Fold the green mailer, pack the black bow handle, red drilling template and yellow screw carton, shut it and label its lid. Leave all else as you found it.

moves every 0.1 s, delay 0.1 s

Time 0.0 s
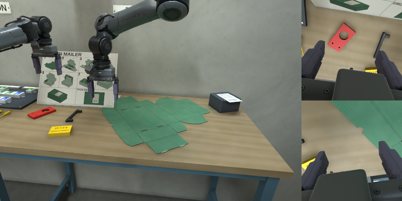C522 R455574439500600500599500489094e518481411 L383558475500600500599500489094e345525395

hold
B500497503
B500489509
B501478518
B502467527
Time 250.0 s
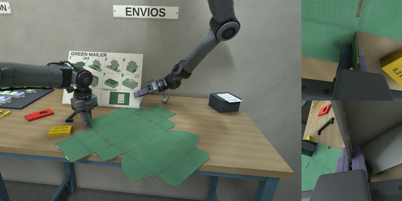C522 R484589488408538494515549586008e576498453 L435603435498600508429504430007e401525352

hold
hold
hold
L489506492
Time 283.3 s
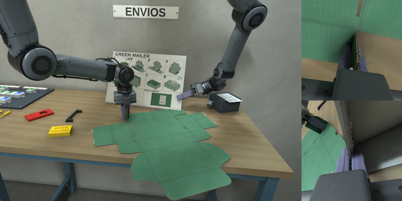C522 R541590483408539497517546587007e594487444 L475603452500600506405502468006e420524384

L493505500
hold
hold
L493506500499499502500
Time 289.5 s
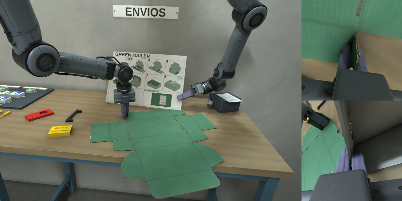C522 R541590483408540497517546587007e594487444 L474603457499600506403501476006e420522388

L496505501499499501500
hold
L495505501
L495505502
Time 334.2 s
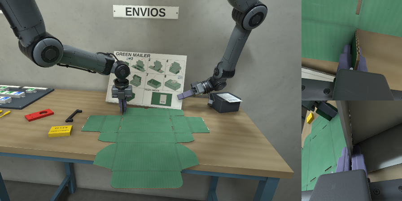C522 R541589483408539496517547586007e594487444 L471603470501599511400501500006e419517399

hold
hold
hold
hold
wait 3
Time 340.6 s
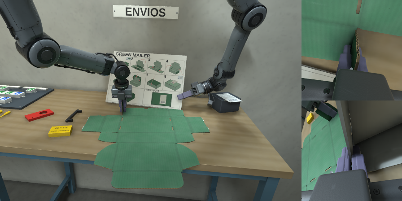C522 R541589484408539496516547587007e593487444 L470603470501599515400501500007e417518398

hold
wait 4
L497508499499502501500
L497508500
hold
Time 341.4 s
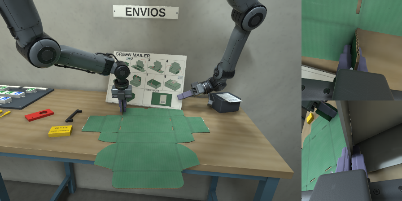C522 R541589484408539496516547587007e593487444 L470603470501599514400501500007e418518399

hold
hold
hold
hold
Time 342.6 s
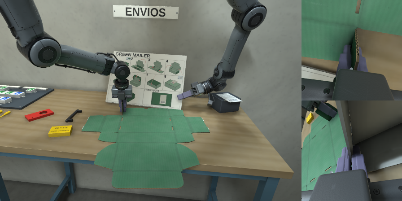C522 R541589484408539496516547587007e593487444 L470603471500599514400500501007e418517399

L497508501500501501500
L497508500
L497508499
L497508499500501501500
L498508498
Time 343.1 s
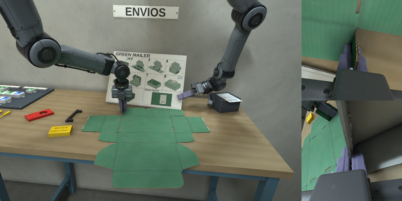C522 R541589484408539496516547587007e593487444 L470603471500599515400500500007e418518399

L498508497500501501500
hold
hold
L498508498
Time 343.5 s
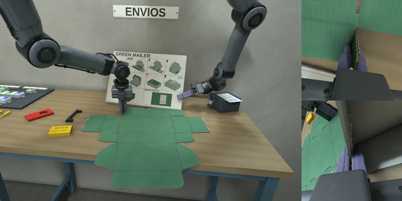C522 R541589484408539496516547587007e593487444 L470603471500599515400500500007e417518398

hold
hold
hold
hold
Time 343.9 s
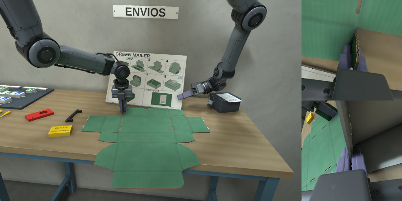C522 R541589484408539496516547587007e593487444 L470603471500599515400500500007e417518399

hold
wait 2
L498508498499502501500
hold
hold
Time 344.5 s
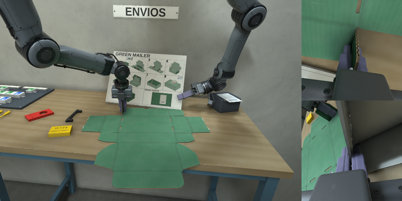C522 R541589484408539496516547587007e593487444 L470603471500599516400500500007e417518398

hold
L498508499
hold
hold
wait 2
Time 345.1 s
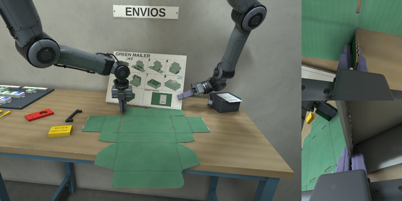C522 R541589484408539496516547587007e593487444 L470603471500599516400500500007e417518399

L498508499500502501500
R500502499 L498507498501502501500
L498506498501502501500
R500501498 L498506498502502501500
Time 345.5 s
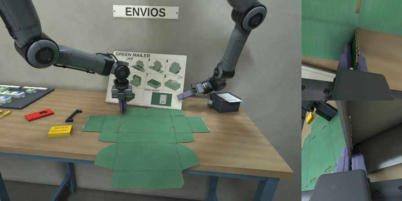C522 R541589484408539496517547587007e593487444 L470603471500599517400500500007e416518398

R500500498 L498505498502502501500
R500500499 L498505498503502501500
R500499500 L499504498
R500499501 L499504497503501501500
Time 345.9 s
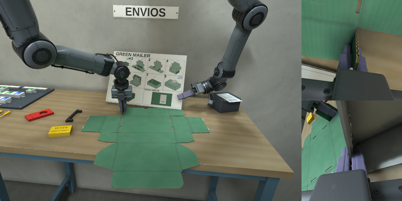C522 R542589483408539496517547586007e594487444 L470602471500598519400500500006e415518398

R500498501 L499503497503501501500
R500498501 L499503497503502501500
R500498501 L499503497
L499503498501502501500
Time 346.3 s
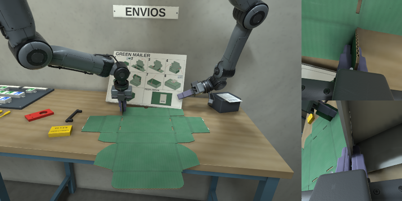C522 R541588483408540496517548586007e595486444 L470602470500597524400500500006e413519397

R500499501 L499503498
L499503498500502501500
hold
hold
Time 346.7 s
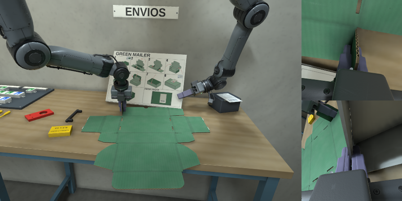C522 R541587483408540495516548586007e595485444 L470602470500597525400500500006e412519396

hold
L499503500500501501500
hold
hold
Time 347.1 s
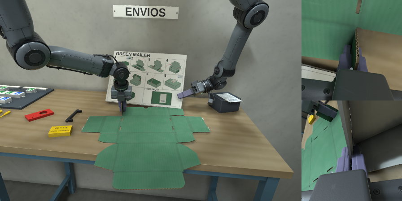C522 R541587483408539495516548586007e595485444 L470602470500597525400500499006e412519396

L498503500
hold
L498503501
hold
hold
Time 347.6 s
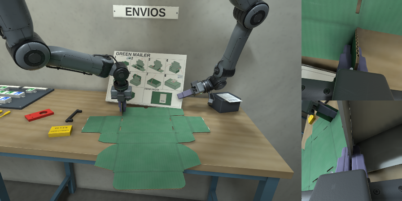C522 R541587483408539495516548586007e595485444 L470602469500597525400500499007e411519396

hold
L498503502
hold
hold
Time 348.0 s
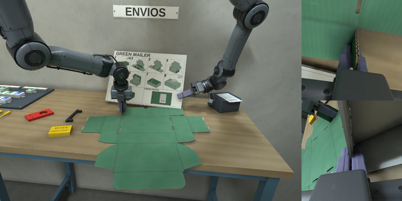C522 R541588483408539495516549586007e595485444 L470602469500597524400500499007e412519396

hold
L498503503
hold
hold
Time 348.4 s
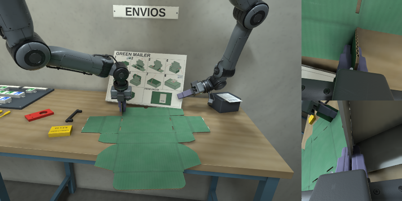C522 R541588483408539495516549586007e595485444 L470602469500597524400500499007e412519396

hold
hold
L498503503501503501500
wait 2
L498502504
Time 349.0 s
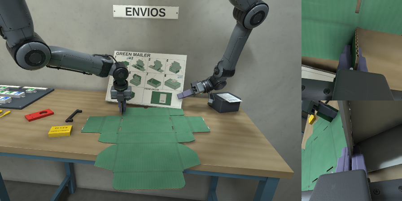C522 R541588483408539495516549586007e595485444 L470602469501597524400501500007e412519396

hold
R502500503
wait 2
L498502503502501502500
L498502502
L498503501
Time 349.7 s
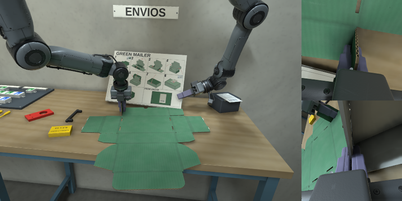C522 R541588483408539495516549586007e594486444 L470602469500597524400501500007e412519396

L498503500501501501500
L497503499
L497503499501502502500
L497503499
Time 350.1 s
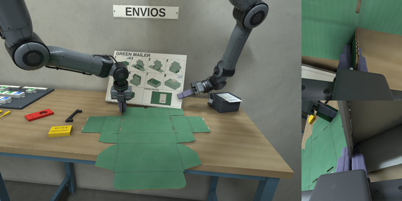C522 R541588483408539495516549586007e595485445 L470602469501597525400501499007e411519396

hold
hold
hold
hold
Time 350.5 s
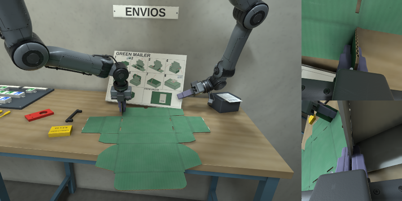C522 R541588483408539495516549586007e595485444 L470602469500597525400501499007e411519395

hold
hold
hold
L497503501
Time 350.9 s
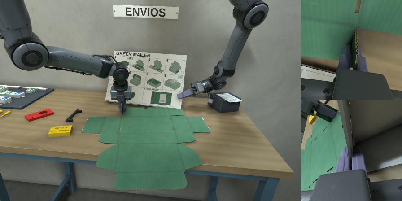C522 R541588483408539495516549586007e595485445 L470602469500597526400501499007e410519395

hold
hold
L497503502
L498503502
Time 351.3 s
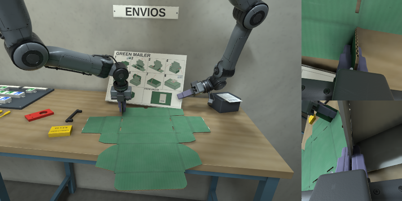C522 R541588483408539495516549586007e595485445 L470602469500597525400500499007e411519395

hold
hold
hold
hold
L497503502501503501500
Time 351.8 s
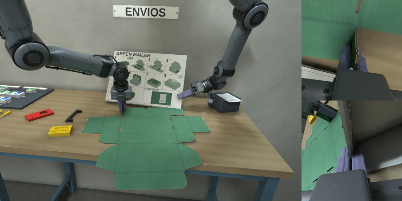C522 R541588483408539495516549586007e594485445 L470602469500597525400500499007e411519396

hold
L497503502501502502500
hold
hold
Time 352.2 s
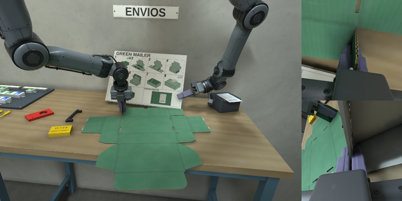C522 R541588483408539495516549586007e595485445 L470602469500597525400501500007e411519396

hold
hold
R502501503 L498503502500502502500
R502502503 L498504501499502502500
R502502503 L498504501498502501500
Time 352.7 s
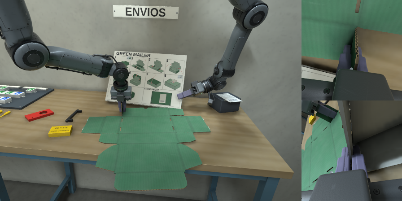C522 R541588483408539495516549586007e594486445 L470602469500597524400500499007e411519396

R501502503 L498505501497503501500
R501502502 L497505500496503502500
R501503502 L497505500497502502500
R501503502 L497505500497502502500
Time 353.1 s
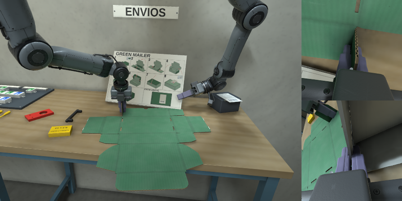C522 R541589483408539495516548586007e594486444 L470602468501598520400501499007e413519396

R501503503 L497505500496503502500
R502503503 L498505499497503501500
R501503503 L497505499497503501500
R501504502 L497505499495503502500
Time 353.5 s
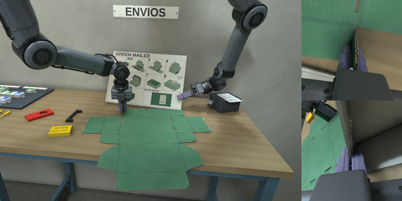C522 R541589483408540496516547587007e594487444 L471603468501599517400501499007e415519397

R501505502 L497506499494503502500
R501505502 L497506499494503501500
R501506502 L497506499494502501500
hold
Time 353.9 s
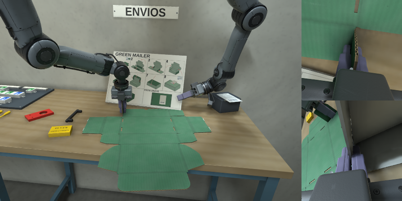C522 R541590483408539496516546587007e593487444 L471603468501599513400501499007e417518397

hold
hold
hold
hold
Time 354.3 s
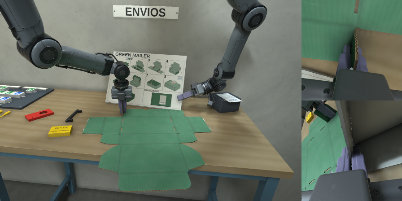C522 R541590483408539496516546587007e593487444 L471603467501600510400501499007e419518398

hold
R501506502 L497505501499501502500
L497505500
hold
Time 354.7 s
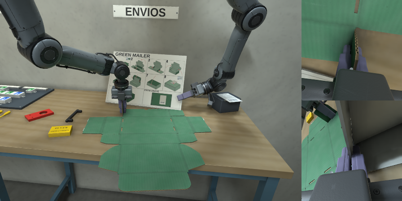C522 R541590483408539496516546587007e593488444 L471603468501600509400501498007e419518398

L497505499
hold
hold
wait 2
L497505499500503501500
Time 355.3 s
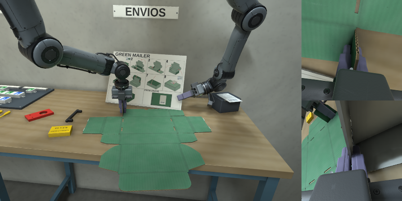C522 R541590483408539496516546587007e593488444 L471603468501600509400501497007e419518398

hold
hold
L497505500
hold
hold
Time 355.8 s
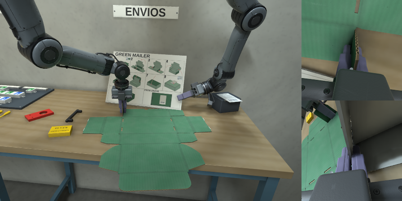C522 R541590483408539496516546587007e593488444 L471603468501600509400501498007e419518398

hold
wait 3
L497505500499504501500
hold
hold
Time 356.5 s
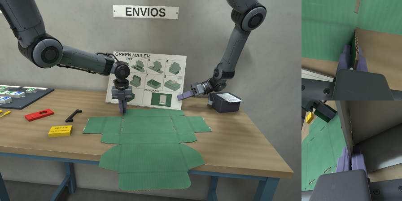C522 R541590483408539496516546587007e593488444 L471603468501600509400501498007e419518399

hold
hold
hold
L497505499500502501500
L497505499500501501500
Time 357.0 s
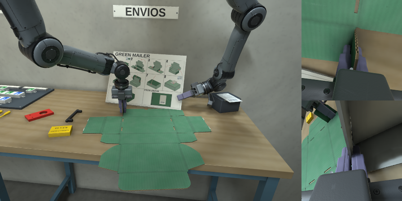C522 R541590484408539496516546587007e593488444 L471603468501600509400501498007e419518399

hold
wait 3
L498505499
hold
hold
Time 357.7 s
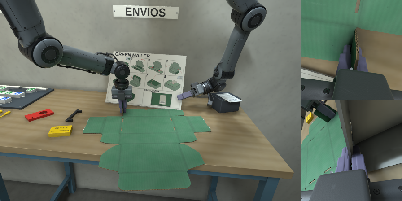C522 R541590484408539496516546587007e593488444 L471603468501600509400501497007e419518399

hold
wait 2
L498505499
L498506499499503501500
hold
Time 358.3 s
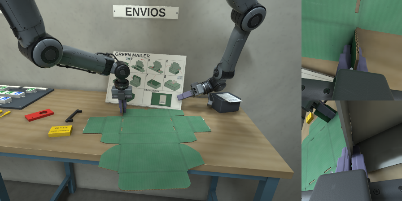C522 R541590484408539496516546587007e593488444 L471603468501600509400501497007e419518398

L498505500
hold
hold
L498506500499503501500
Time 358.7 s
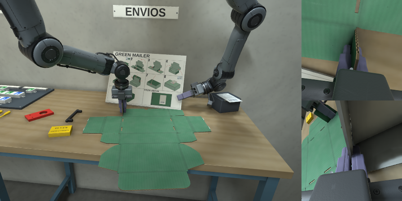C522 R541590484408539496516546587007e593488444 L471603468501600509400501498007e419518399

hold
hold
hold
hold
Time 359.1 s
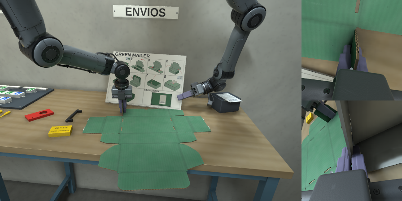C522 R541590484408539496516546587007e593488444 L471603469501600510400501498007e420518399

L498506500499503501500
hold
hold
hold
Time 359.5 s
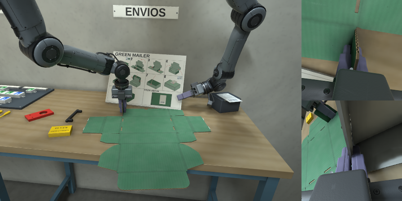C522 R541590484408539496516546587007e593488444 L471603469501600509400501498007e420517399

L498506499
L498506499498502501500
L498507498497501501500
L498507498497501501500
L498508498497501501500
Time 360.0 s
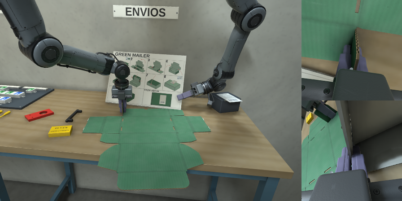C522 R541590484408539496516546587007e593488444 L471603469501600509400501497007e420517399

hold
L497508498496502501500
hold
hold
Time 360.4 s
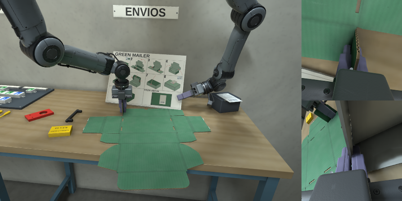C522 R541590484408539496516546587007e593488444 L471603469501600508400501497007e420517400

hold
L497509498497502501500
hold
L497509498
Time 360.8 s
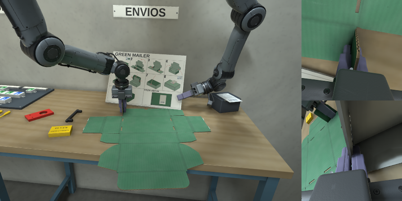C522 R541590484408539496516546587007e593488444 L471603469501600508400501497007e420517400

hold
hold
L497509498
hold
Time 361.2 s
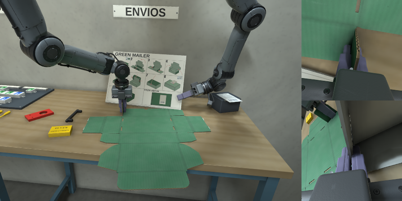C522 R541590484408539496516546587007e593488444 L471603469501600509400501497007e420517400

L497509499
hold
hold
hold
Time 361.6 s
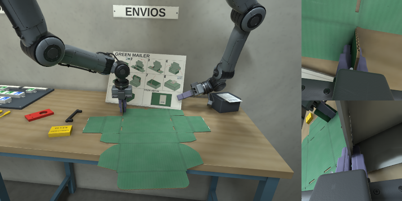C522 R541590484408539496516546587007e593488444 L471603469501600508400501497007e420517400

hold
hold
L497509498
L497509498497503501500e507498503
hold
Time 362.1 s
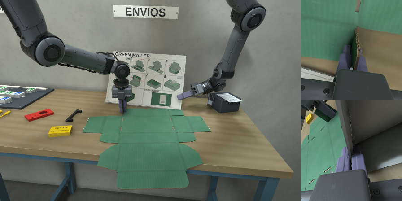C522 R541590484408539496516546587007e593488444 L471603470501600508400501497007e420517400

hold
hold
L497509498497501502500
hold
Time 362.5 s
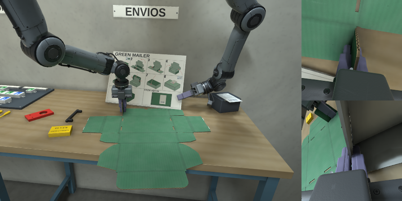C522 R541590484408539496516546587007e593488444 L471603470501600508400502498007e421517399

L497509498497501501500
hold
L497509499
hold
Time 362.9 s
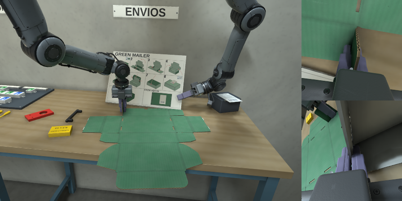C522 R541590484408539496516546587007e593488444 L471603470501600508400501498007e421517399

hold
L497509499
hold
hold
